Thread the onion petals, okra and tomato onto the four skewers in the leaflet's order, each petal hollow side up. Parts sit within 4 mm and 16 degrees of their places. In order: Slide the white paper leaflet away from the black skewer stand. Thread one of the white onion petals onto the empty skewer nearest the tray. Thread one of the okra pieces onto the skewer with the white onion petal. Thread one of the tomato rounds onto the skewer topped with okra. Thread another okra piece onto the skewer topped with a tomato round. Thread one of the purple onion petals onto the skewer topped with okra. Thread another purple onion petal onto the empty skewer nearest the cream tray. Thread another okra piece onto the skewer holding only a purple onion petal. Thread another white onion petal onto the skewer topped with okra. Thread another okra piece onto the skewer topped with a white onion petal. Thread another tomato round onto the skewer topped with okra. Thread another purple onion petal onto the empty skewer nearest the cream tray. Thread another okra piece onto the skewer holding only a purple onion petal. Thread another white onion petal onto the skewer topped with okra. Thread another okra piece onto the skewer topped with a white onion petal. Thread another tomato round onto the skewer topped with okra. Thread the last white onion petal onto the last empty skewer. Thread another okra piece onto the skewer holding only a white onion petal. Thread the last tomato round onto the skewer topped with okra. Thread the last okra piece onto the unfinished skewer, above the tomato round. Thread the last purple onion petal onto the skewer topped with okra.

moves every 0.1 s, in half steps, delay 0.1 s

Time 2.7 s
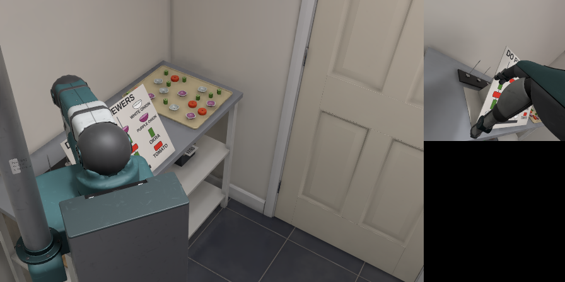C541 R412794510476588541465453581096t515488623i521606624m504606625e411698523

hold
B500500497
B500500491
B500500481
B500500471
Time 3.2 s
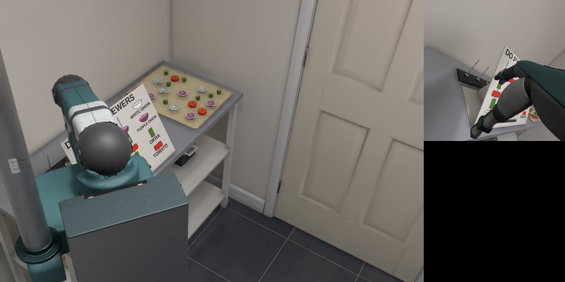C541 R414794511477588541467453582096t515488623i521606624m504606625e412698523

B500500461
B500500453
R503500501 B500500445
B500500438
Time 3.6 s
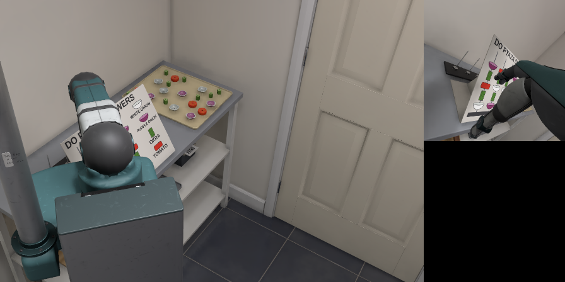C541 R423794515482588544477453585096t515488623i521606624m504606625e421698527

B500500432
B500500427
B500500422
B500500419
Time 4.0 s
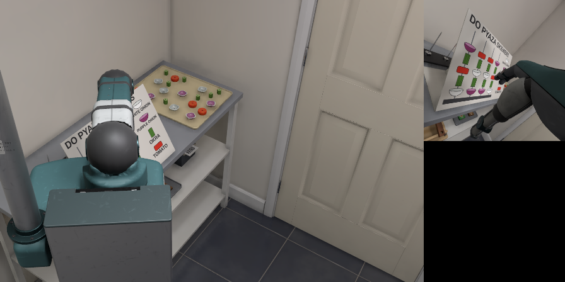C541 R440794519491588547494453588096t515488623i521606624m504606625e440698532

B500500416
B500500416
R500500500500500500500 B500500416
B500500417
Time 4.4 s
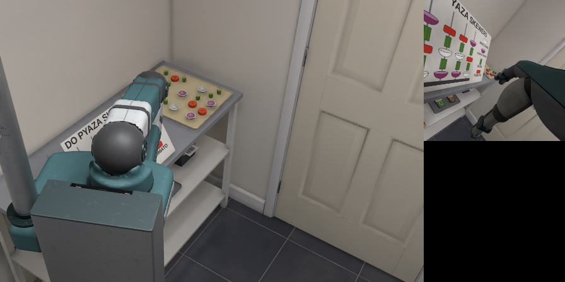C541 R461794520503588547516453587096t515488623i521606624m504606625e464698532

B500500419
B500500422
B500500427
B500500433
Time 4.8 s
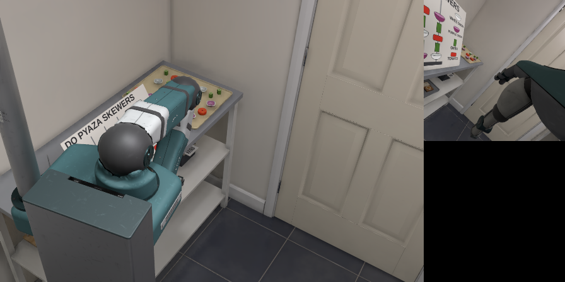C541 R481794516514588545536453581096t515488623i521606624m504606625e486698527

B500500440
B500500447
B500500455
B500500464
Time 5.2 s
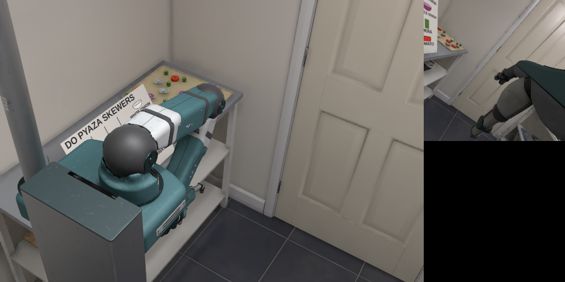C541 R494794510521588542549453573096t515488623i521606624m504606625e503698519

B500500474
B500500483
R498500500 B500500492
B501500498
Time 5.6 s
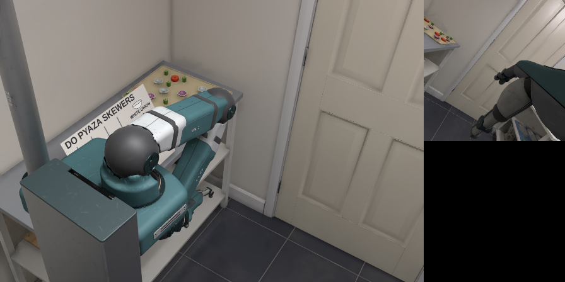C541 R499794507524588541554453570096t515488623i521606624m504606625e509698515

B504500501
B507500501
R502500502 B509500501
B508500500
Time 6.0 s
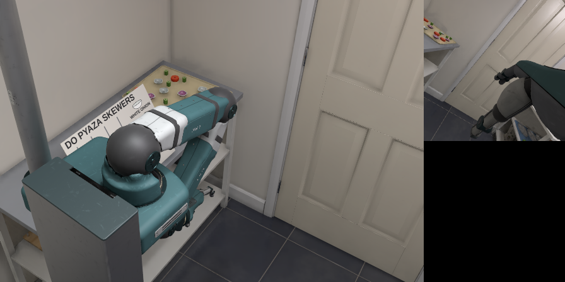C541 R500794508524588541554453570096t515488623i521606624m504606625e511698516

B507500500
hold
hold
hold
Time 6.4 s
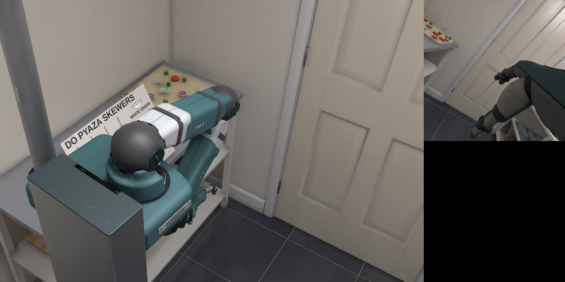C541 R502794511524588541554453570096t515488623i521606624m504606625e512698518

hold
hold
hold
hold
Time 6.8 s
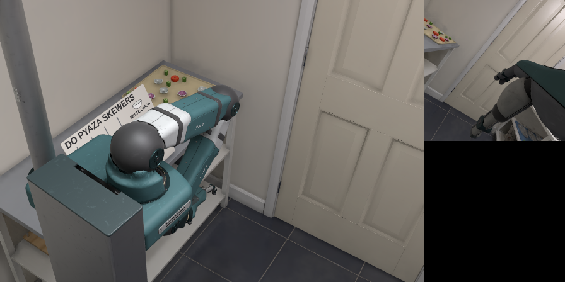C541 R502794510524588541554453570096t515488623i521606624m504606625e512698518

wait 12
B500500499
B500500495
B500500493
hold
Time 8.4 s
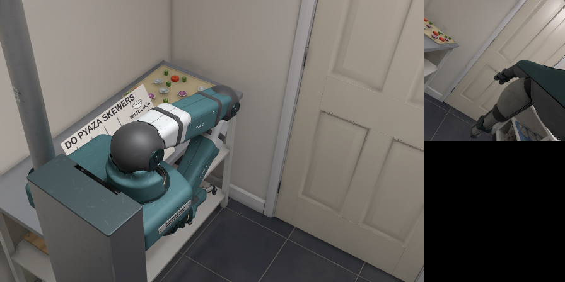C541 R502794510524588541554453570096t515488623i521606624m504606625e513698518

hold
hold
hold
hold
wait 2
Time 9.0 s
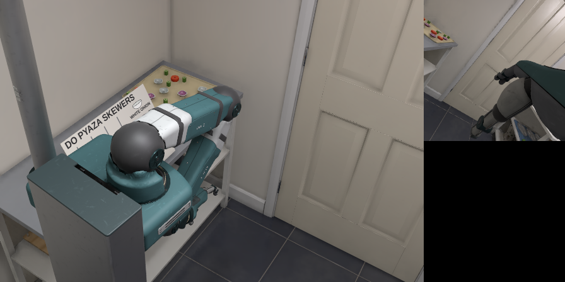C541 R503794510525588541555453569096t515488623i521606624m504606625e513698517

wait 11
B499500500
B491500500
B476500500
B460500500
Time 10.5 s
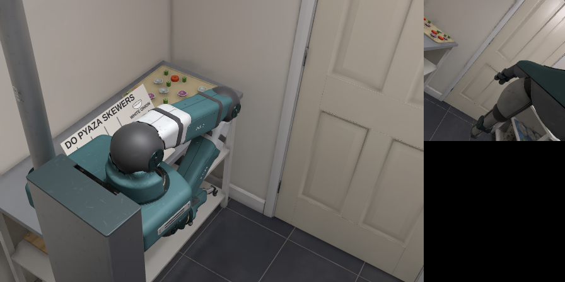C541 R502795509524588540555453569096t515488623i521606624m504606625e512698516

B450500500
B447500500
B452500499
B463500499
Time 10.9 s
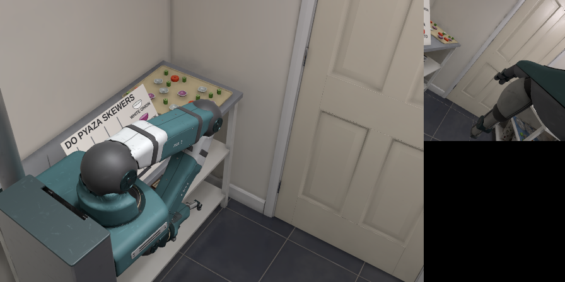C541 R488794492525588541555453569096t515488623i521606624m504606625e501698501

B479500500
hold
hold
hold
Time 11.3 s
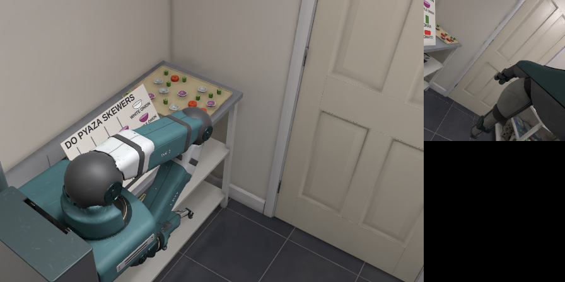C541 R484794486525588541555453569096t515488623i521606624m504606625e495698493

hold
hold
hold
hold
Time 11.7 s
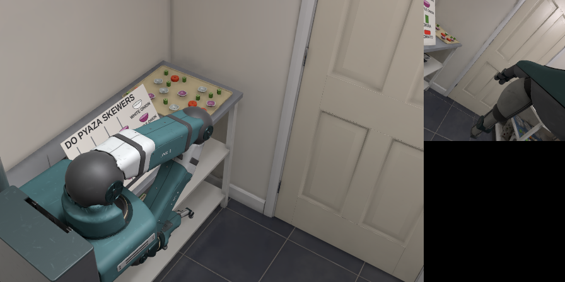C541 R484794486525588541555453569096t515488623i521606624m504606625e495698493

hold
hold
B500500499
B500500491
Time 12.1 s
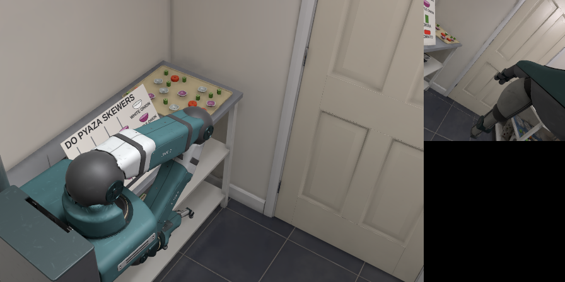C541 R484794486525588541555453569096t515488623i521606624m504606625e495698493

B500500477
B500500461
R502500498 B500500448
B500500437
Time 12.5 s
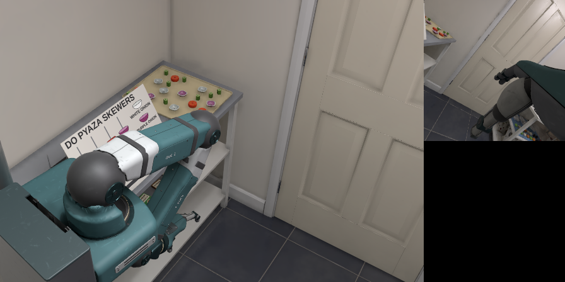C541 R490794482528588539560453565096t515488623i521606624m504606625e499698490

B500500430
B500500426
B500500425
B500500428
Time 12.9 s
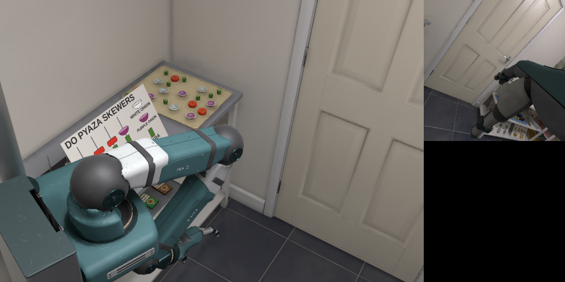C541 R503794470535588532572453551096t515488623i521606624m504606625e513698476

B500500434
B500500444
B500500456
B500500470
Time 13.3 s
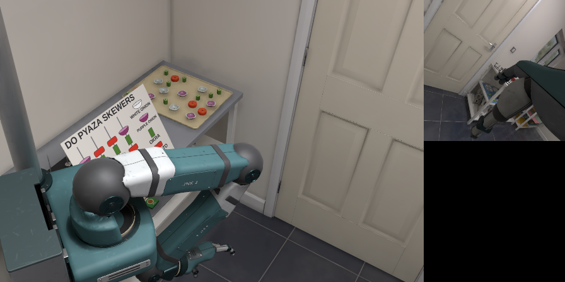C541 R512794457540588525580453537096t515488623i521606624m504606625e524698460

B500500486
R499500503 B502500498
B507500506
B513500511
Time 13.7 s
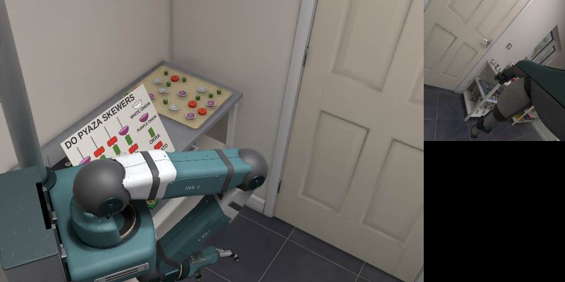C541 R513794454541588524581453534096t515488623i521606624m504606625e526698456

B519500515
B524500519
B530501523
R500500500500500500500 B536501527
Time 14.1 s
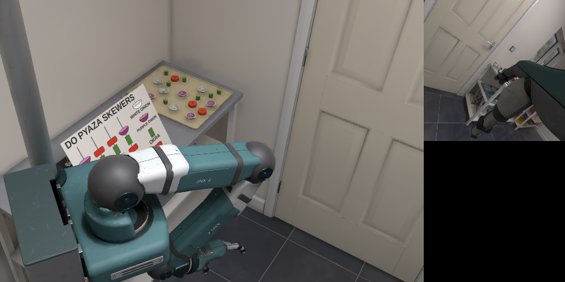C541 R519794461540588526580453538096t515488623i521606624m504606625e531698462

B541501529
B546501532
B551502537
B555502541
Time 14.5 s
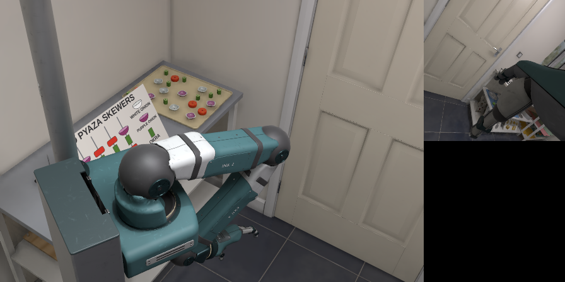C541 R531794476538588529576453545096t515488623i521606624m504606625e542698477

B559502543
R500500502 B563503545
B566503548
B569503549
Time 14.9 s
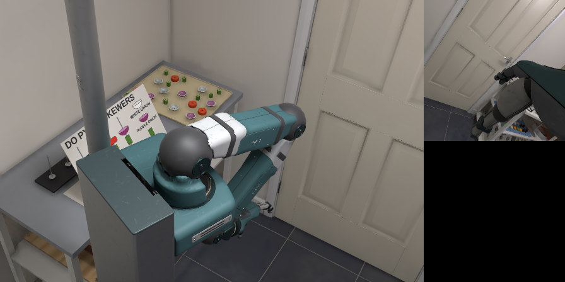C541 R544794500533588534569453554096t515488623i521606624m504606625e555698501

B571503551
B573504553
B575504554
B576504554
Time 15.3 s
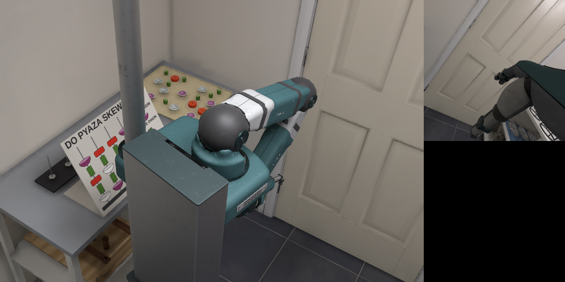C541 R557794529528588539560453564096t515488623i521606624m504606625e567698531

B576504555
B577504555
B577504555
B576504554
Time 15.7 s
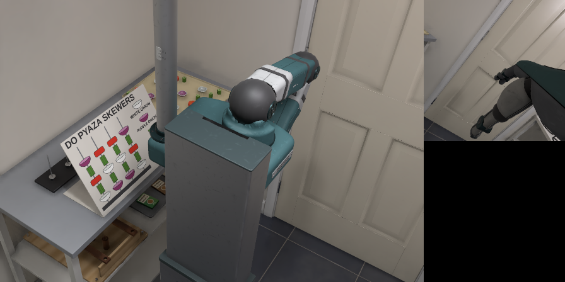C541 R565794562521588543549453573096t515488623i521606624m504606625e574698566

B574504553
B573504552
B571504551
B568504548
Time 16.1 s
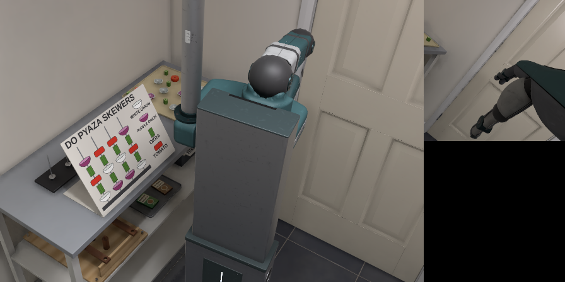C541 R567794595514588545537453580096t515488623i521606624m504606625e576698600

B565503546
B561503543
B557503541
B554503538
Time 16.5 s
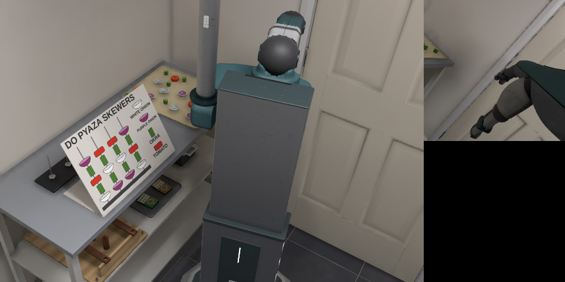C541 R565794623508588547525453584096t515488623i521606624m504606625e573698631

B549502533
B544502530
B539502527
B534501523
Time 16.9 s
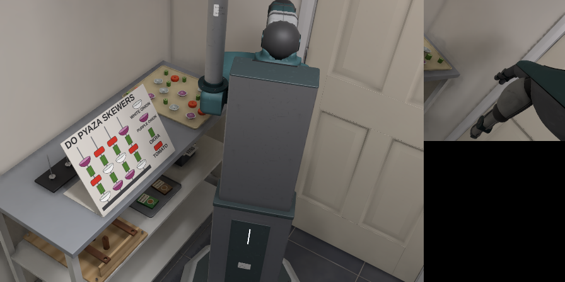C541 R561795644503588547517453587096t515488623i521606624m504606625e568698653

B528501518
R501500498 B523501514
B517501511
B511501506
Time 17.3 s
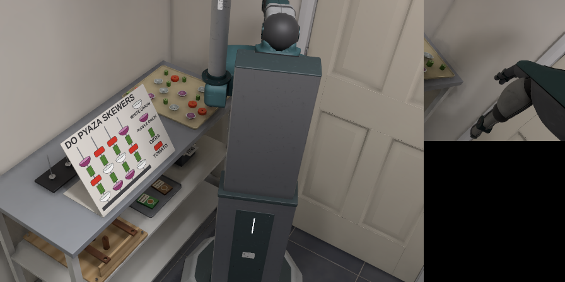C541 R558794656500588547512453587096t515488623i521606624m504606625e564698666

B505501503
B501501506
B499501516
B500501529
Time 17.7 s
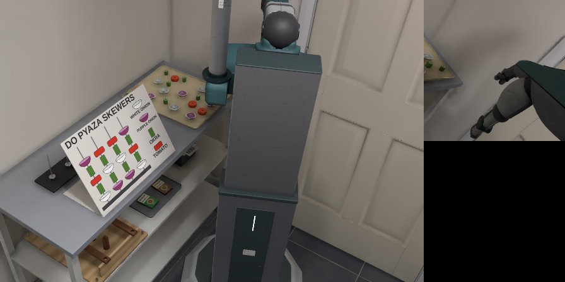C541 R558794658500588547511453587096t515488623i521606624m504606625e563698669

B500501540
R499500501 B500501549
B500501558
B500501566
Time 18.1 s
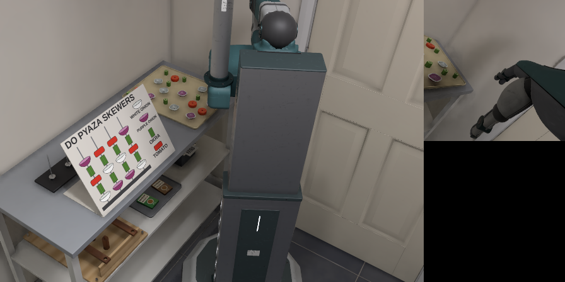C541 R547794657494588547500453588096t515488623i521606624m504606625e553698670

B499501572
B499501577
B500501581
B500501582
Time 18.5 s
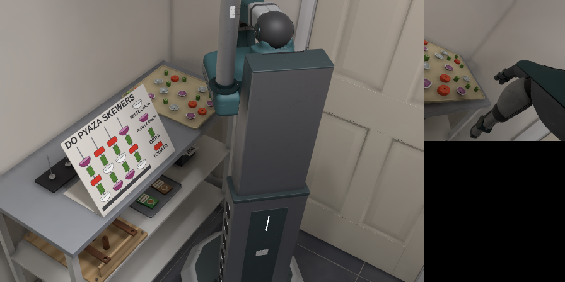C541 R529794654484588545481453586096t515488623i521606624m504606625e533698667

B499501580
B499501578
B499501574
B499501569
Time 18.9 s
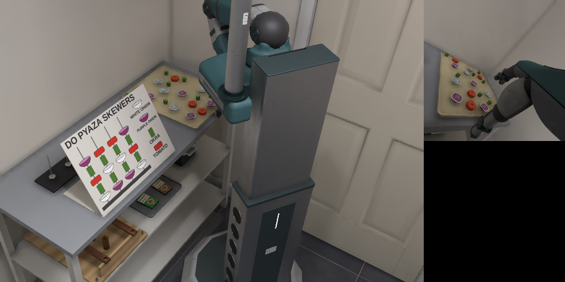C541 R511794646474588540462453579096t515488623i521606624m504606625e511698660

B499501561
B499501552
B499501542
B499501532
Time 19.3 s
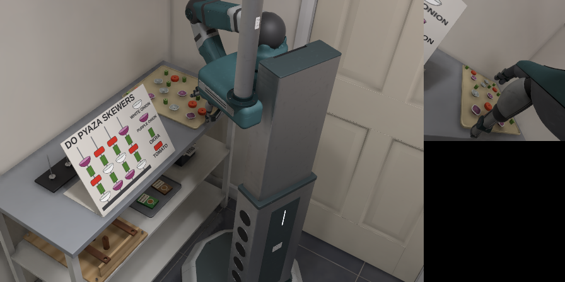C541 R499794637468588535449453572096t515488623i521606624m504606625e496698650

B499501521
hold
hold
hold
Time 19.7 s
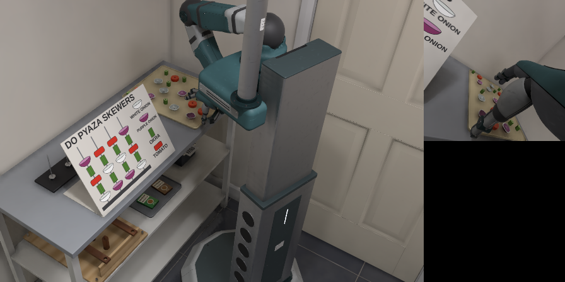C541 R495794634466588533445453569096t515488623i521606624m504606625e491698646

B500500500 E508502
E531507
E564515
E598523
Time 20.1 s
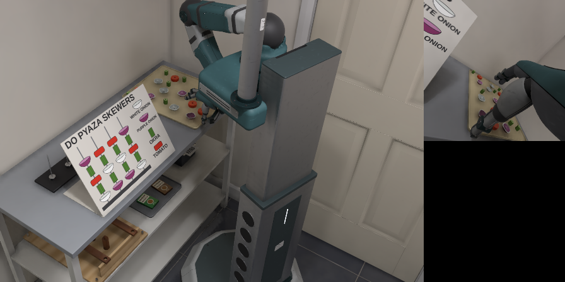C541 R495794634466588533445453569096t515488623i521606624m504606625e491698646

E622529
E631531
E622529
E597523
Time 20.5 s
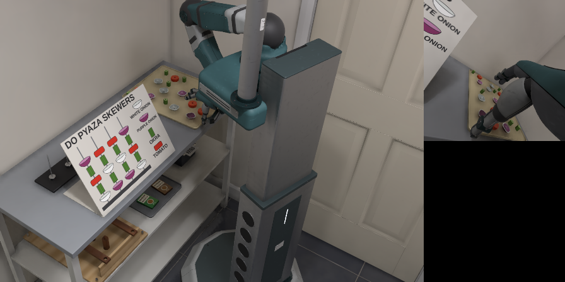C541 R495794634466588533445453569096t515488623i521606624m504606625e491698646

E560514
hold
hold
hold
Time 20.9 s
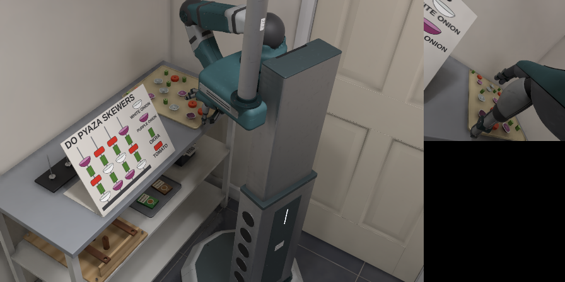C541 R495794634466588533445453569096t515488623i521606624m504606625e491698646

hold
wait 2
R493496510499502499500t500505501i500495501m500494500
R484492523496502499500t500511501i500488501m500488500
R469484539491504497500t500512501i500486501m500488500
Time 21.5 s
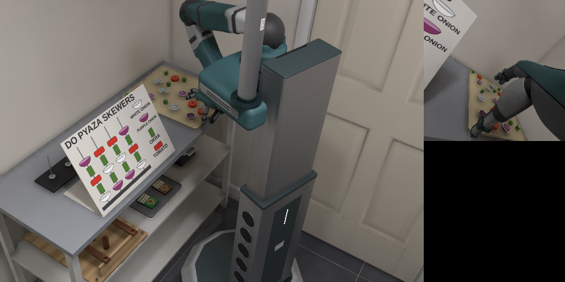C541 R495794635466588533445453569096t515489623i521604625m504605625e491697646

R458476551487504496500t500513500i500489500m500488500
R446466559486504495500t500512500i500489500m500488500
R440458559484502493500t500512500i500489500m500488500
R437450553483500492500t500513500i500489500m500488500
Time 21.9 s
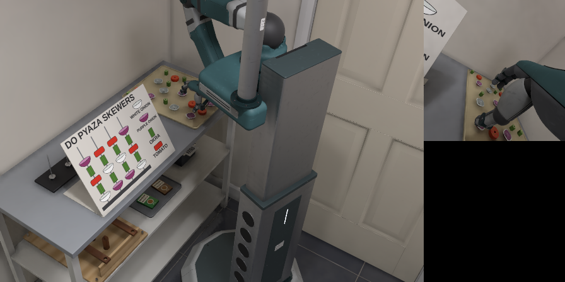C541 R487790644469591526446460574069t515505624i521588626m504589625e490679648

R438446540481498491500t500511500i500489500m500488500
R437444529481496491500t500509500i500495500m500495500
R437442518481496491500t500502500i500494500m500495500
R438442508481494491500t500502500i500497500m500497500
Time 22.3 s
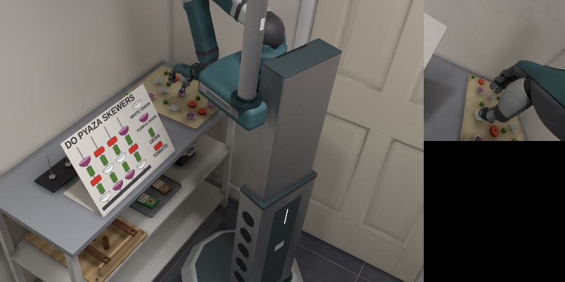C541 R474779653475596514443473578042t515518624i521575626m504575625e490652642

R436442498483492489500m500498500
R436442487483490486500t500509498i500493498m500496499
R436440478483490486500t500503500i500498500m500499500
R435440470483488486500t500500501i500501500
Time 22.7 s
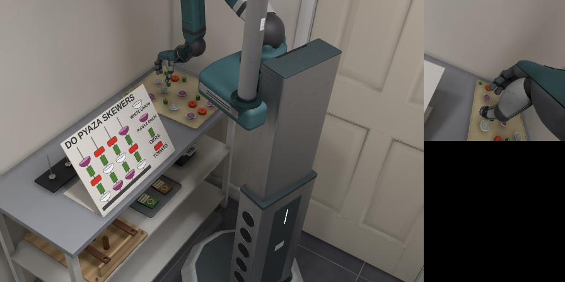C541 R461767653482598500438488577036t515521624i521571625m504573625e493631631

R436440463482488484500t500497501
R436440457482488484500
R435438450484486482500
R436438443484486482500
